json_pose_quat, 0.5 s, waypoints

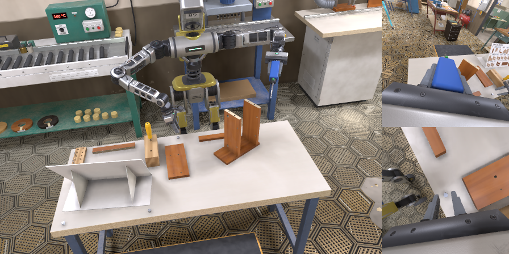R 409 -181 71, 13 29 -95, 96 -27 5, 29. L 502 338 405, 82 -40 -41, -43 -90 0, 42. Base. Camera 1838 -266 1194, -78 9 -62, 17 98 -7
{"right": {"position": [0.409, -0.181, 0.071], "rotation": [0.077, -0.784, -0.599, -0.145], "gripper": 0.029}, "left": {"position": [0.502, 0.338, 0.405], "rotation": [0.122, 0.818, -0.187, 0.530], "gripper": 0.042}, "base": [0.000, 0.000, 0.000]}

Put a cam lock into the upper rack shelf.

{"right": {"position": [0.409, -0.172, 0.069], "rotation": [-0.080, -0.733, -0.673, 0.059]}, "left": {"position": [0.502, 0.338, 0.406], "rotation": [0.122, 0.818, -0.187, 0.531], "gripper": 0.032}}
